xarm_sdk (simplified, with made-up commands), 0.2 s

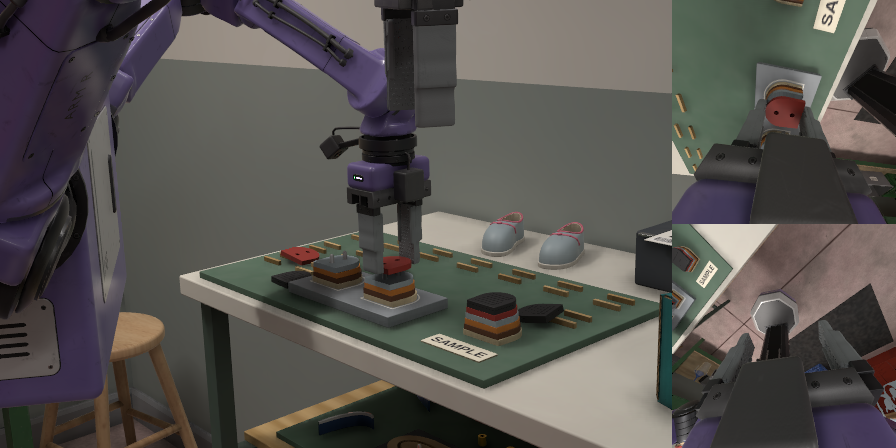R 393 -159 1178, 0 0 -100, 0 -100 0, 94. L 444 229 939, 0 0 -100, -86 -51 0, 49. Camera 219 -910 1274, 13 96 -24, 99 -15 -4
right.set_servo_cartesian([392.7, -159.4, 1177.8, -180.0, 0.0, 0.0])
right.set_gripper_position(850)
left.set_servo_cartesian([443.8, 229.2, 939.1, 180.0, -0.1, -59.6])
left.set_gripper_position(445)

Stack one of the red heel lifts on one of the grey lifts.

right.set_servo_cartesian([392.7, -159.3, 1177.8, -180.0, 0.0, -0.1])
left.set_servo_cartesian([443.9, 229.2, 930.0, 180.0, -0.1, -59.6])
left.set_gripper_position(349)
